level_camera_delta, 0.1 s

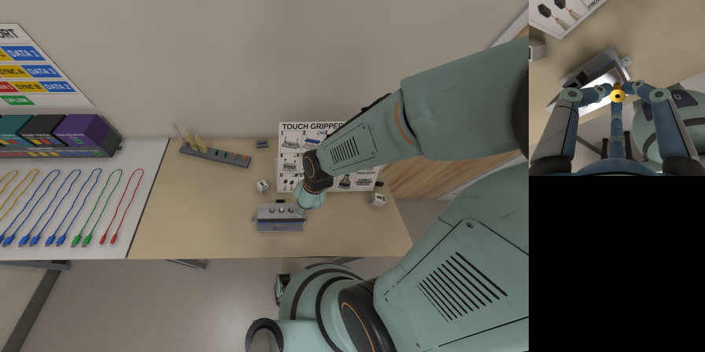R 134 576 235, 0 100 -1, 50 -1 -86, 17, tips 0 -16 145, 15 8 146, -14 8 145. Base. Head 0 58. Camera 705, 0 85 53, 100 0 0

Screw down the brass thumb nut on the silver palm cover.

R501499500500478500501t500498500i502501500m498501500
